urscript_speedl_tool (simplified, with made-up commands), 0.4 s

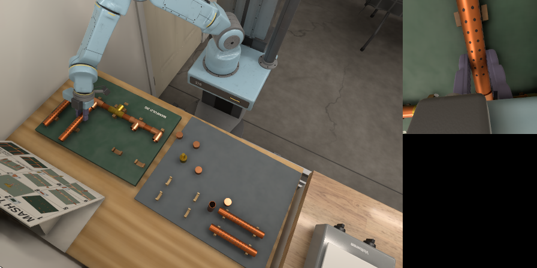R -381 839 511, -20 91 -37, -89 -1 46, 20. Base. Camera 883, 6 88 47, 100 -7 0

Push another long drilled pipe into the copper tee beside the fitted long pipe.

speedl(in_tool([-0.019, -0.001, 0.006, 0.00, 0.00, 0.00]), a=5)
rq_move(253)
set_base([0.000, 0.000, 0.000])
